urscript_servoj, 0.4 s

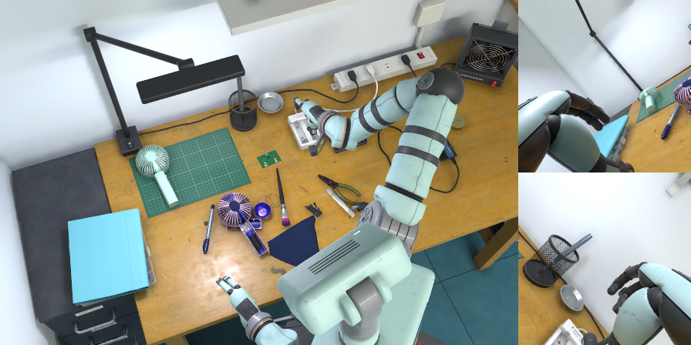R joints 31 120 -74 125 3 -51 154, 371 -569 136, 31 -21 -93, 76 -53 37, 34, tips 13 7 93, 13 72 94, 5 36 62. L joints 49 22 -84 136 9 -118 120, 328 -59 138, 50 -31 -81, -78 25 -58, 53, tips 13 -6 105, 17 -72 105, 3 -72 105. Torso joints 222. Camera 103 288 1460, 20 -43 -88, -91 -42 0
servoj([0.5385, 2.0919, -1.2880, 2.1842, 0.0503, -0.8975, 2.6827]) # right
rq_move(146) # right
set_thumb([0.013, 0.007, 0.093]) # right
set_index([0.013, 0.072, 0.094]) # right
set_middle([0.005, 0.036, 0.062]) # right
servoj([0.8508, 0.3796, -1.4672, 2.3682, 0.1536, -2.0635, 2.0945]) # left
rq_move(87) # left
set_thumb([0.013, -0.006, 0.105]) # left
set_index([0.017, -0.072, 0.105]) # left
set_middle([0.003, -0.072, 0.105]) # left
set_torso([0.222])

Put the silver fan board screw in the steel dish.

halt
